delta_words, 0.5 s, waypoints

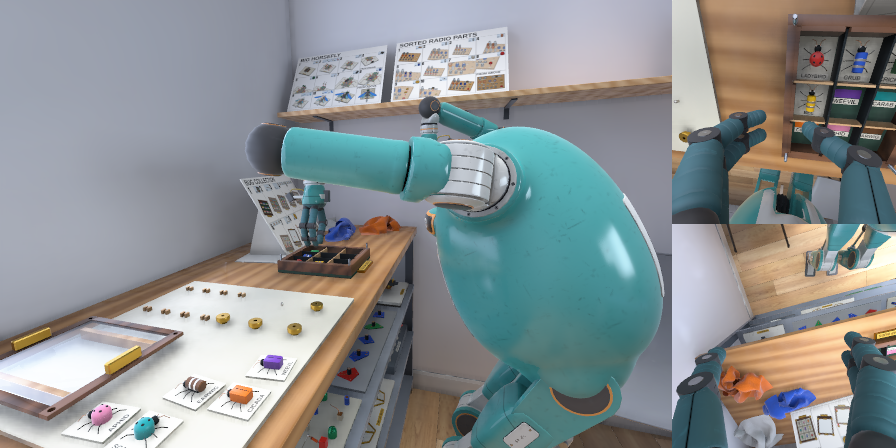R 323 54 1184, 0 100 0, -52 0 -86, 126, tips 0 -75 146, 12 74 147, -12 74 147. L -61 198 881, -1 99 -10, 34 10 93, 39, tips 0 28 145, 12 -27 146, -12 -27 146. Base. Camera 299, -1 17 98, 100 3 0

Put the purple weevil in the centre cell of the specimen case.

R right 0 tipaway 0 L left 17 up 7 near 198 tipaway 2 ccw 3 open 3t500501500i500499501m500499500 B500500500
